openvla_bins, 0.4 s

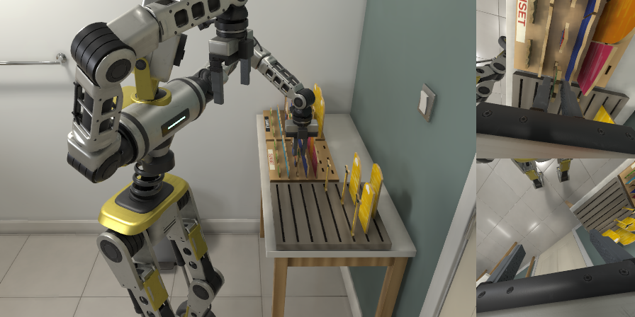R -12 -157 936, 1 84 54, 48 -48 74, 110. L 223 -25 1522, 1 84 54, 100 -1 -1, 19. Base. Camera 927, -1 -84 -54

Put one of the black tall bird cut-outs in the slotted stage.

128 128 128 128 128 128 255 139 101 93 128 128 128 44 128 128 128
